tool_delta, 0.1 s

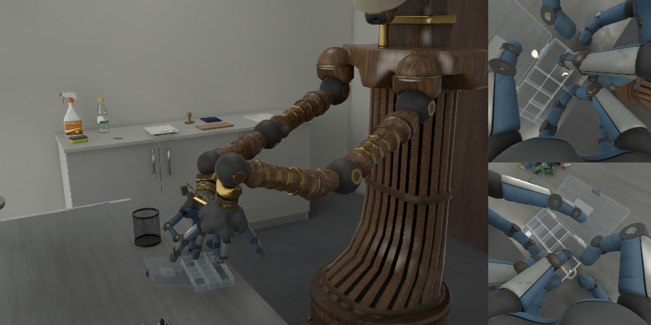R -150 632 1321, -13 71 -69, -35 62 70, 15, tips 0 0 179, 35 0 132, 0 34 132, -35 0 132. L -88 627 1293, -17 95 28, -21 -31 93, 0, tips 0 7 177, 119 0 176, -1 -7 176, -124 0 174. Camera 667, -1 27 96, 100 3 0

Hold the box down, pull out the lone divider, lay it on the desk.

R495510509498499500498t500502499i500500500m500500500r500500500 L502504495500500500500t500473480i497500501m502537469r500500500
